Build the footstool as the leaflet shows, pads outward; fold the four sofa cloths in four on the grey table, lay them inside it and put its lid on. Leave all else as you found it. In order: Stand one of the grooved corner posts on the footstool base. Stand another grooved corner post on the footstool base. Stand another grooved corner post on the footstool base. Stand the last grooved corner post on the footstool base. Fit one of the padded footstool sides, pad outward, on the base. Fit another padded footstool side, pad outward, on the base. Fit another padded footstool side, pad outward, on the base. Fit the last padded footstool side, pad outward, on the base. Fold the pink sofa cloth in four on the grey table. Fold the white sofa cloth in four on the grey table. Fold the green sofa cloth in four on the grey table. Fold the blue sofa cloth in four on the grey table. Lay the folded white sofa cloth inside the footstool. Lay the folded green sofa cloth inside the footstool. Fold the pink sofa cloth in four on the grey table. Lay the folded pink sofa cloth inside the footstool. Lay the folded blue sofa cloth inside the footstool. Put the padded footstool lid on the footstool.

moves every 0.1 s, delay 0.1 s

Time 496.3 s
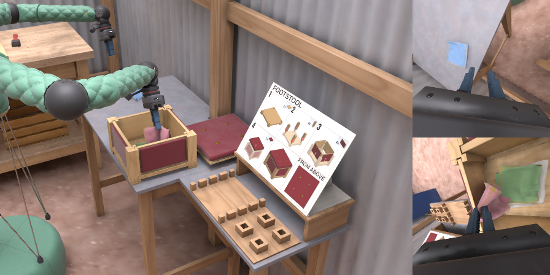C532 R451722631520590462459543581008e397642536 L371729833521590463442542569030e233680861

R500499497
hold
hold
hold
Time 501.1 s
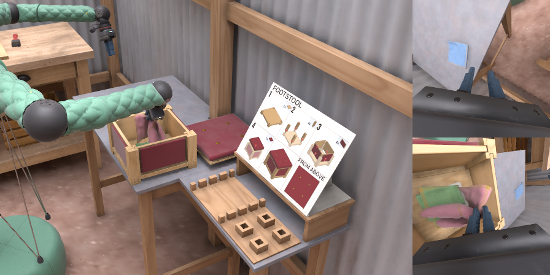C532 R439722656468575558467433567008e385651523 L371728833521590463442542569030e233680861

R496500506508500504500
R496501506508501504500
R497499505507501503500
R497499503505500502500
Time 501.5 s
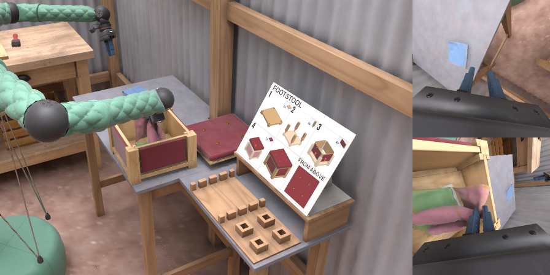C532 R438723659464565567472424559008e385652523 L371729833521590463442542569030e233680860

R498498503503500502500
hold
hold
hold
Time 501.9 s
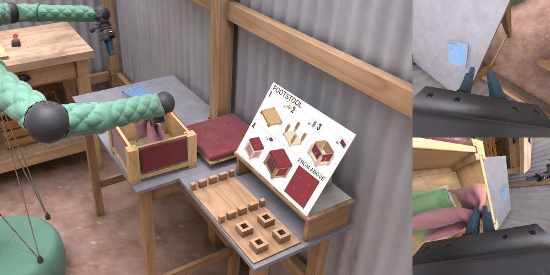C532 R437723660462562569473421556008e386652524 L371729833521590463442542569030e233680860

hold
R498494499499500499500
R499489499497500498500
R500483498494500496500
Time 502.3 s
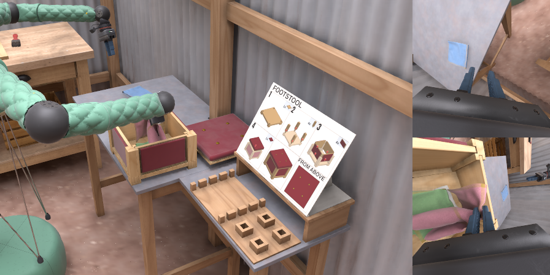C532 R437722660463563568473422557008e385652523 L371729833521590463442542569030e233680861

R500477498492499495500
R499471498489499494500
R499468499488500494500
R499466502488500494500
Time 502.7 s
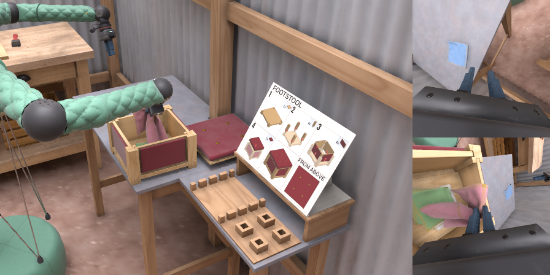C532 R438712659468574559467433566008e385649523 L371728833521590463442542569030e233680861

R497467506489499494500
R496469512489500494500e516485516
R494470518490500494500e520482521
R492472523491500495500
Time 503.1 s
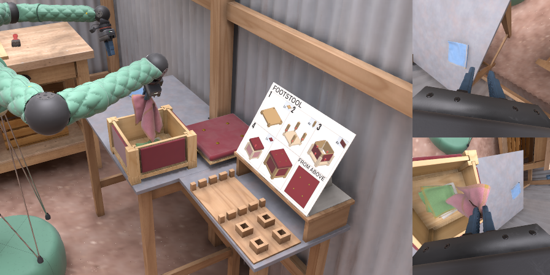C532 R437699662475585546462447576008e389643527 L371729833521590463442542569030e233680861

R491476525492500496500
R490481529493500496500
R490486531494500497500
R490492534496500498500
